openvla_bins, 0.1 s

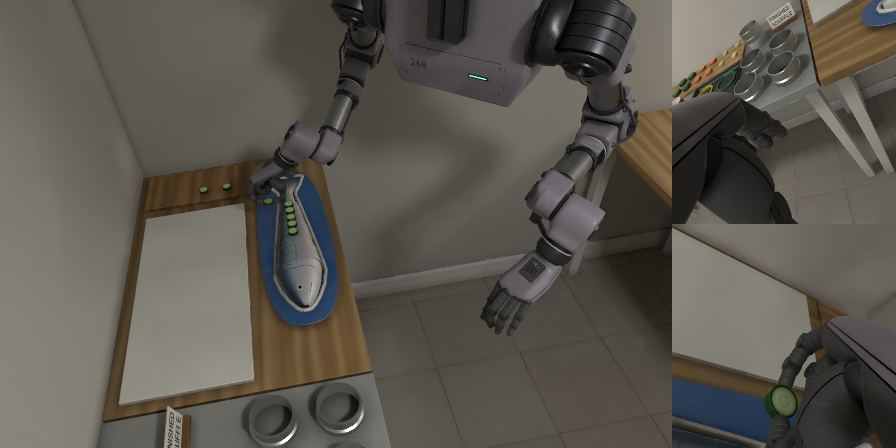R -182 -56 1445, 5 77 64, -98 -7 17, 12, tips 15 26 108, 22 63 109, 5 43 69, -12 41 60, -27 38 55. L 352 165 1075, 8 73 68, 88 -37 30, 96, tips 15 12 123, 26 -105 124, 5 -106 125, -16 -106 122, -40 -102 103. Base. Camera 1027, -8 -73 -68

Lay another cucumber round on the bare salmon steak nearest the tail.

138 138 116 125 109 110 26 128 128 128 128 128 128 128 128 128 128 128 128 128 128 128 128 128 128 128 128 128 255 128 128 128 128 128 128 128 128 128 128 128 128 128 128 128 128 128 128
